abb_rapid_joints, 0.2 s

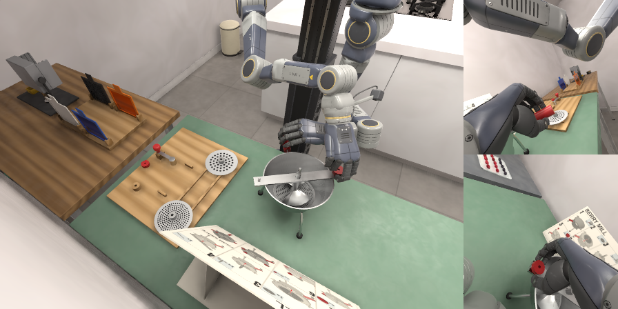R joints -42 69 -38 48 21 -75 26, 443 324 171, 0 -1 -100, 71 70 -1, 29, tips 15 24 124, 24 69 126, 6 69 125, -9 41 57, -22 40 52. L joints 78 -3 -45 108 84 -96 -59, 388 136 144, 23 -71 -66, -51 49 -70, 18, tips 15 -31 124, 21 -63 125, 4 -63 125, -13 -62 122, -28 -61 109. Torso joints 653. Base. Camera 916 357 710, -49 -43 -76, -60 80 -5
T_ROB_R: MoveAbsJ [-42.0,69.1,-38.4,48.3,21.2,-75.1,26.0], vmax, fine, tool0;
T_ROB_R: g_MoveTo 29.3;
T_ROB_R: Set_thumb [15.3,24.5,124.2];
T_ROB_R: Set_index [24.1,68.9,125.7];
T_ROB_R: Set_middle [5.7,68.8,125.1];
T_ROB_R: Set_ring [-9.3,41.3,56.8];
T_ROB_R: Set_little [-21.8,40.4,52.2];
T_ROB_L: MoveAbsJ [78.3,-2.5,-44.5,108.3,83.6,-96.3,-59.3], vmax, fine, tool0;
T_ROB_L: g_MoveTo 17.5;
T_ROB_L: Set_thumb [15.5,-30.6,124.3];
T_ROB_L: Set_index [21.0,-63.1,125.3];
T_ROB_L: Set_middle [4.0,-63.2,124.9];
T_ROB_L: Set_ring [-13.1,-61.9,122.4];
T_ROB_L: Set_little [-28.2,-60.7,109.5];
Set_torso [652.9];
Set_base [0.0,0.0,0.0];

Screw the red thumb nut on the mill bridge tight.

T_ROB_R: MoveAbsJ [-39.0,69.7,-34.6,45.0,37.4,-70.6,-5.3], vmax, fine, tool0;
T_ROB_R: g_MoveTo 30.4;
T_ROB_R: Set_thumb [15.5,24.5,124.3];
T_ROB_R: Set_index [24.1,70.6,125.7];
T_ROB_R: Set_middle [5.7,69.8,125.1];
T_ROB_R: Set_ring [-10.3,40.3,60.8];
T_ROB_R: Set_little [-20.8,39.4,54.2];
T_ROB_L: MoveAbsJ [78.4,-2.6,-44.4,108.2,83.6,-96.4,-59.2], vmax, fine, tool0;
T_ROB_L: g_MoveTo 2.4;
T_ROB_L: Set_thumb [14.7,-41.7,121.3];
T_ROB_L: Set_index [20.4,-56.3,123.4];
T_ROB_L: Set_middle [4.0,-61.2,123.9];
T_ROB_L: Set_ring [-12.1,-57.9,120.4];
T_ROB_L: Set_little [-27.2,-59.7,108.5];
Set_base [0.0,0.1,0.0];
